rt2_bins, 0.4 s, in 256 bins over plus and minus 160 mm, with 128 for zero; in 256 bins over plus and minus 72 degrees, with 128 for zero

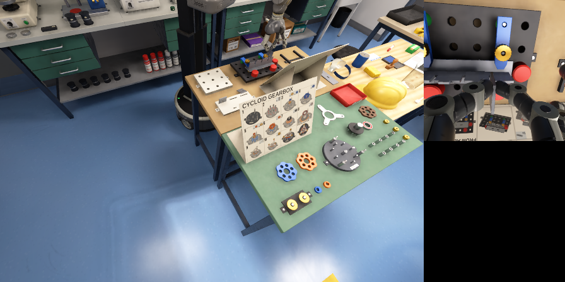R 518 31 970, 4 8 -100, 45 89 10, 0, tips 0 -13 175, 30 95 176, 0 9 177, -30 96 176. Base. Camera 853 -1098 1588, -29 45 -84, 81 59 4

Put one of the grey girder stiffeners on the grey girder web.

0 128 128 124 129 126 128 255 128 128 128 128 128 128 128 128 128 128 128 128 128 128 128
